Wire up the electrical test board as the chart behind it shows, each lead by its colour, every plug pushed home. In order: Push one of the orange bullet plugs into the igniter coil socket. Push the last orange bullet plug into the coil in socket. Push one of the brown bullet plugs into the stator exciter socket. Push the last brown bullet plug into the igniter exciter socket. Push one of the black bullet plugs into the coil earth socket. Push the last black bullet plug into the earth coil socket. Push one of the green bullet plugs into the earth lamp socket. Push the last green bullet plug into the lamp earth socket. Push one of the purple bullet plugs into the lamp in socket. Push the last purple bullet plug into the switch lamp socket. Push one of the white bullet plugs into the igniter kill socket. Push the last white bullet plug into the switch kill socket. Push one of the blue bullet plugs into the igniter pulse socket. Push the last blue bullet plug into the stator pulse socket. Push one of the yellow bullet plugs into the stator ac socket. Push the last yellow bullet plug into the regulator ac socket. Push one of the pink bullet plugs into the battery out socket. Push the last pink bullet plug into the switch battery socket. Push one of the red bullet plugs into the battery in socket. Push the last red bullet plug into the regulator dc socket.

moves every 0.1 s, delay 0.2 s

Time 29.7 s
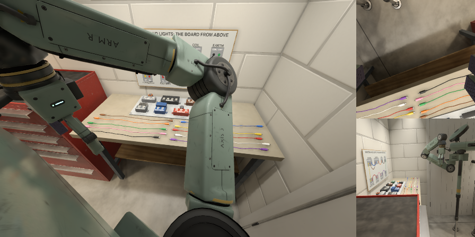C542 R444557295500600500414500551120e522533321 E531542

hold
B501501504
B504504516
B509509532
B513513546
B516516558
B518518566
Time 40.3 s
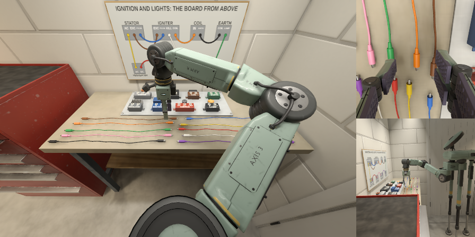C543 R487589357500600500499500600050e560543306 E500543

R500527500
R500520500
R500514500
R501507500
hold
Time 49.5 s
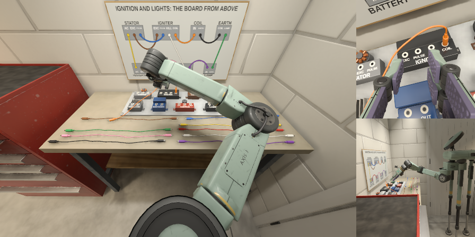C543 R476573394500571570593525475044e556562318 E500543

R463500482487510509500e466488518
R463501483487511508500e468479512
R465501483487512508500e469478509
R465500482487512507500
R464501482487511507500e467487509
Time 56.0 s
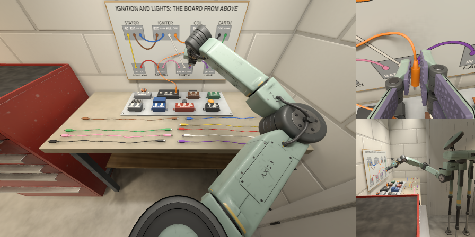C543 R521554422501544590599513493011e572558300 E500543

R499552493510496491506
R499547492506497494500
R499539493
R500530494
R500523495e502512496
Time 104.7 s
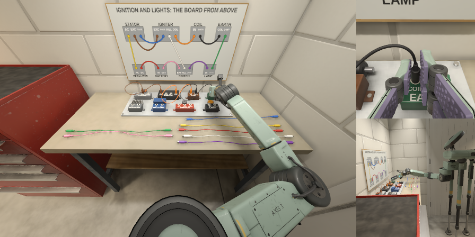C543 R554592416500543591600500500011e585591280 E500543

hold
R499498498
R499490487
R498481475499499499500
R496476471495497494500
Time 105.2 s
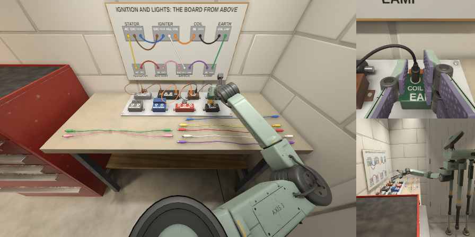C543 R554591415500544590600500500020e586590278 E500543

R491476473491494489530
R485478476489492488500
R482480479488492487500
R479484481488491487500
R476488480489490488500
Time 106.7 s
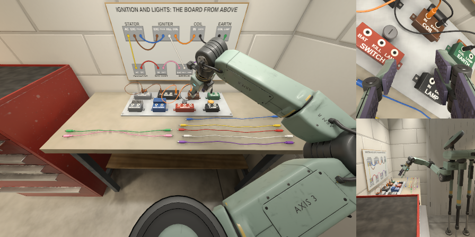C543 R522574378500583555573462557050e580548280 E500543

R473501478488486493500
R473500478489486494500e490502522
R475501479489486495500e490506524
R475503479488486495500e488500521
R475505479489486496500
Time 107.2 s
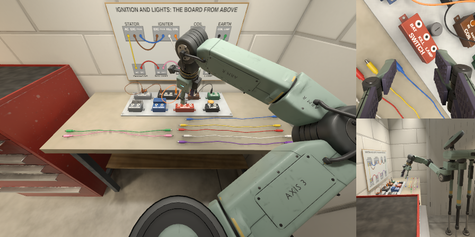C543 R506575364500594535547469583050e574545290 E500543

R474507478489485496500
R475511479488485497500
R477514481489485498500
R479519482489485498500e489500514
R480522483489485498500e490502513
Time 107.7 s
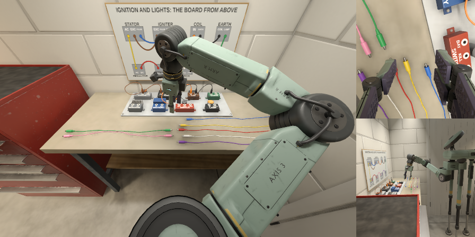C543 R493579353500599515520486597050e568545299 E500543

R482523485491487499500
R486522489493491500500
R492514493496495501500
hold
hold
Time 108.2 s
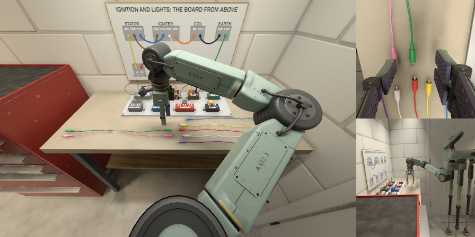C543 R485589346500600500501500600050e564547305 E500543

hold
R500513501500500500476
R500526501
R501529500
R500525500
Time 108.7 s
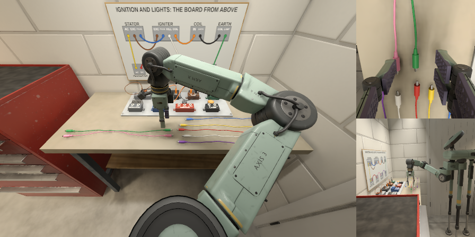C543 R485594346500600500500500600048e564550306 E500543

R500519500
R500514500
R500507500
hold
hold
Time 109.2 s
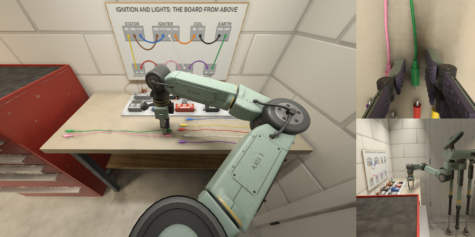C543 R485605346500600500500500600026e566554306 E500543

R500500500500500500474
hold
hold
hold
hold
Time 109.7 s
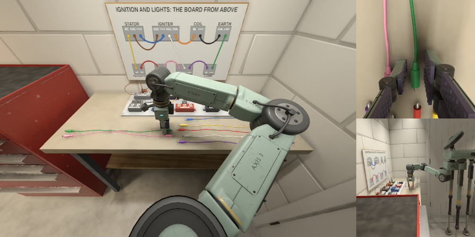C543 R485605346500600500500500600015e566554306 E500543

hold
hold
hold
hold
hold
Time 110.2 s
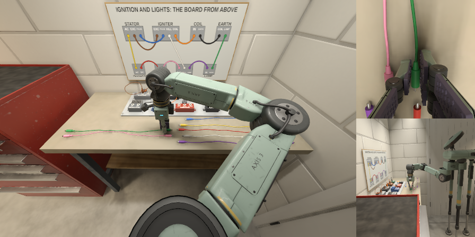C543 R485605346500600500500500600010e566554306 E500543

R501486500
R502471500501501500500
R506459500505506500500
R512456500508511500500
R525461499510513501500
R538469498512515502500
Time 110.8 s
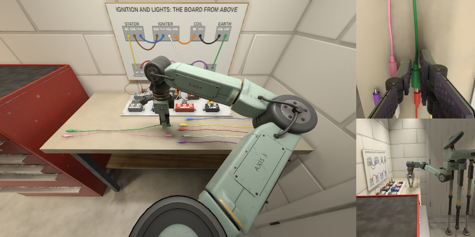C543 R488589346500600507508493599010e567546301 E500543

R546483498512515502500
R550493498512514502500
R552498498512514503500
R553499498512515505500
R552500497512515505500
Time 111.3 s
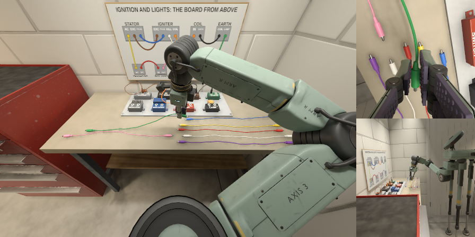C543 R509580345500596527532474591010e582549276 E500543

R552500497512514505500
R551499497512513506500
R552499498512514507500
R553499499512514507500
R551499500512513507500
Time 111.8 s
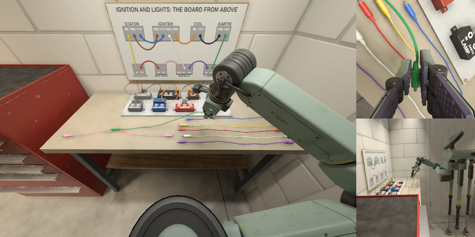C543 R538580344499587549558461571010e591566248 E500543

R551498507512512508500
R548497517512512509500
R537496531512512510500
R523495542513511510500
R510494550513511510500
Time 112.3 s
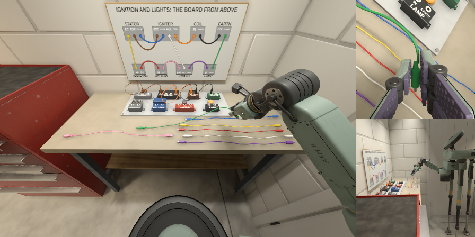C543 R564579349500575566579459546010e591582237 E500543

R500493552513511511500
R494492554513510512500
R492493553513509512500e497516537
R491493553513508512500e495518538
R491494554513508513500
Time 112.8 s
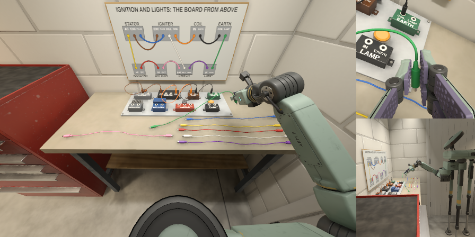C543 R568575375500558582593470521010e591588254 E500543

R491494553513507513500
R490495553514507514500
R491502550513506513500
R492511547511504511506
R493521536507503507500
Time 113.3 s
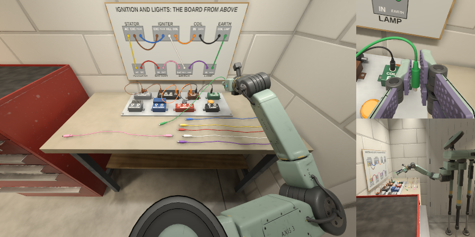C543 R564573404500537593600491503010e586598275 E500543

R495528523504501503500
R496527512502500501500
R498523506
R498512502
R499504501
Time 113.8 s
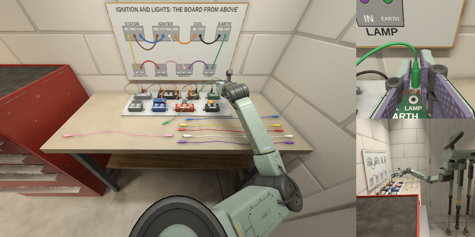C543 R562586418500529596600500499011e580609280 E500543

hold
hold
R499505500
R499510500
R499510501
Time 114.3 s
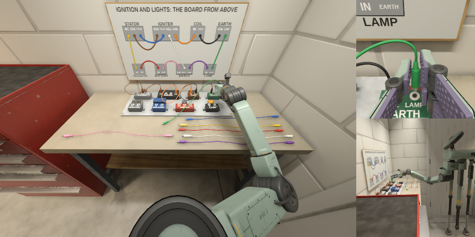C543 R562587418500529596600500500011e580610280 E500543

R500507500499500500500
R500503499496500500500
R500502497493500500500
R499501495489500500500
R499501494488500501490
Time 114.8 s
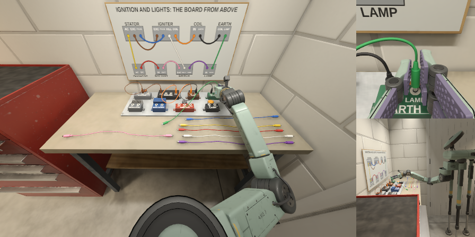C543 R562590418501533594600500500011e580610281 E500543

R499502496491500501500
R499504498
R499507499
R499511499e501500497
R499514500e500502497
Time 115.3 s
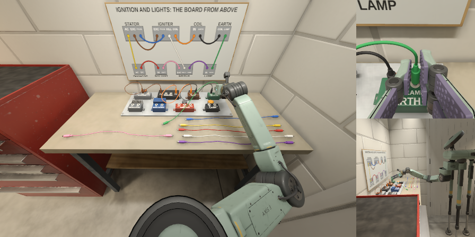C543 R562590416501543590600500499010e581604282 E500543

R500516500
R499516501
R499515501
hold
hold
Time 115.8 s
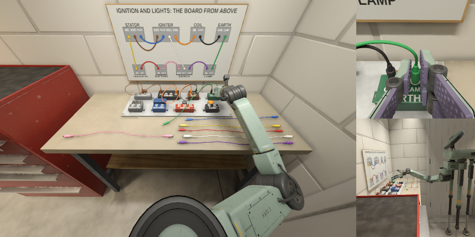C543 R562592416501541591600500499010e581606281 E500543

R499506501
R499501500497500501510
R499500500
hold
hold
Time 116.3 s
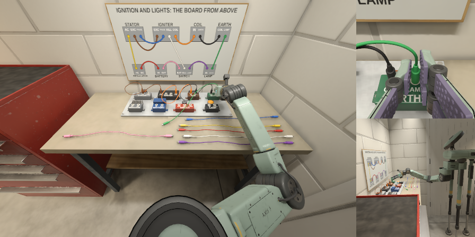C543 R562592416500543590600500499013e581604281 E500543

R501498498
R500490487
R498480475499500501500
R493474470494502504500
R486473471489505508530
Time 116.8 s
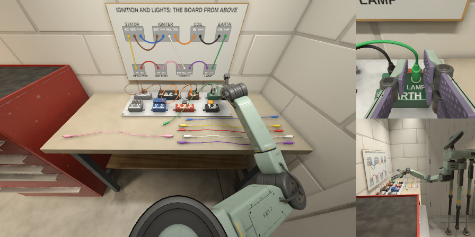C543 R562589412500544590600501499020e583603278 E500543

R478474475486506510500
R472478479485507510500
R467485481485507510500
R464491480485508510500
R463495479485509509500
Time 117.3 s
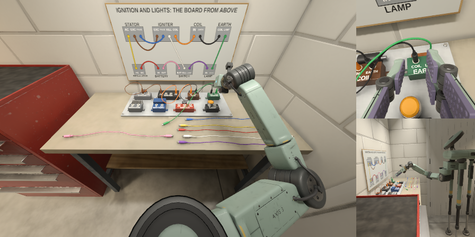C543 R550576397501564577598516486040e584587283 E500543

R463497478485509509500
R463500478485509509500
R463501478485510508500
R462500479485510507500e489466514
R463500479485510506500e490458508
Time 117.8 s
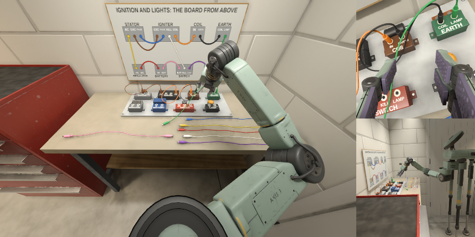C543 R532574387500580559591524467050e579575294 E500543

R463500478485511506500e488454505
R463501478485511506500e486457505
R463503478486511505500e483469511
R464505478486511505500e481482517
R465509480485511504500
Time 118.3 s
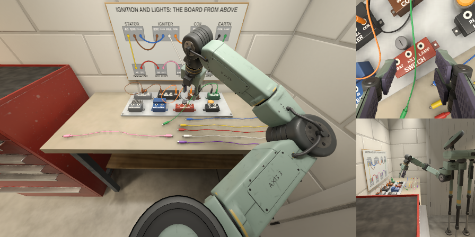C543 R512574375501593536579521443050e572553298 E500543

R466514480485512503500
R468520481486512502500e483495517
R472525483486511502500e485490511
R477526486488509502500e488493508
R484523490492507501500e493503508
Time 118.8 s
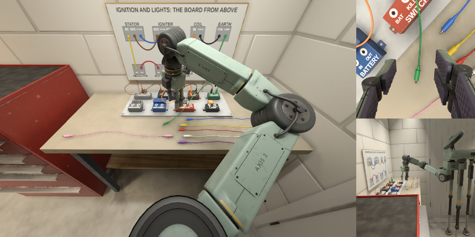C543 R494582364501600510563507423050e562548307 E500543

R491515494
hold
R500500500
hold
R500502500500500500476
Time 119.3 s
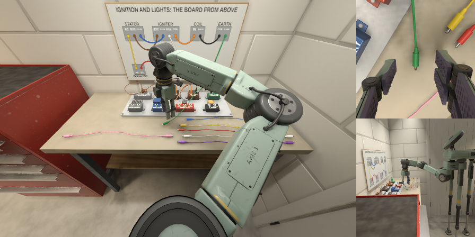C543 R488590360500600500557500418050e560549309 E500543

R500513500500501500500
R500525500500502500500
R500529500500502500500
R501525500500502500500
R501519500
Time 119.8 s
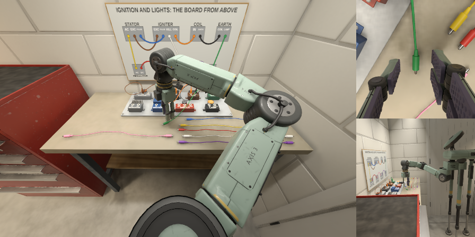C543 R488599360500600500555500416028e561552310 E500543

R500513500
R500506500
R500502500
hold
R500500500500500500473
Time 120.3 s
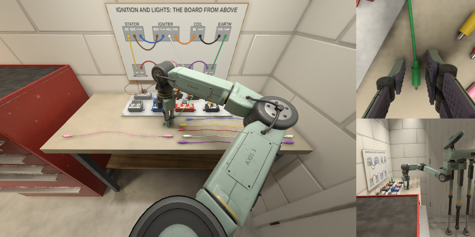C543 R488605360500600500554500416026e562555310 E500543

hold
hold
hold
hold
hold
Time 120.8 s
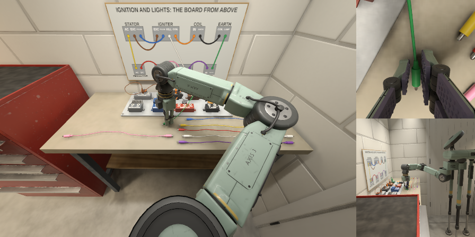C543 R488605360500600500554500416011e562555310 E500543

hold
hold
hold
hold
R501487501
R503472503502499500500
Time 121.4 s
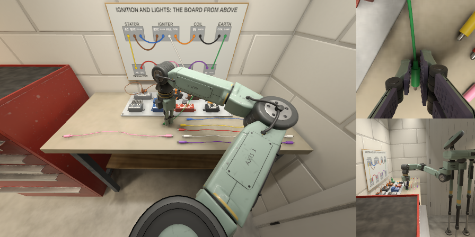C543 R488605360500600500554500416011e562555310 E500543

R507460505507495500500
R511455508512491499500
R517456512514489498500e509488484
R523459515515488498500
R529464519515488497500
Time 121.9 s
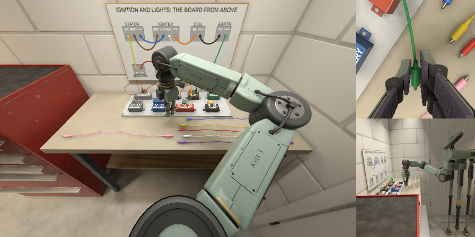C543 R493585364500599515563511423011e564547304 E500543

R533469522516488496500
R536474523516488496500
R539476524516489495500
R538478523515490495500
R538477524516490494500
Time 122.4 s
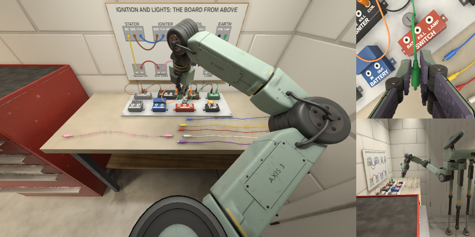C543 R509569374500592539578525443011e573547293 E500543

R538477524516490493500
R538477524516490493500
R539477523516491492500
R539478523516491492500
R540481523516492491500
